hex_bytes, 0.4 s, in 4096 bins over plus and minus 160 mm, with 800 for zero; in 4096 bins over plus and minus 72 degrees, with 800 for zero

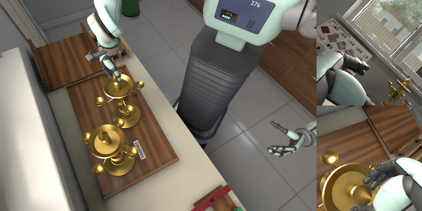R -136 514 400, 32 88 -35, -60 47 65, 38, tips 13 14 104, 20 65 105, 5 65 105. L 396 580 216, -92 -9 37, 37 9 93, 81, tips 13 10 103, 18 -89 104, 3 -89 105. Camera 829, 2 87 49, 100 -2 0

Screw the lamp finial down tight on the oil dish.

8167F68017FE6E45F1839800800800800800800800800800800800800800800800000800800800800800800800800800
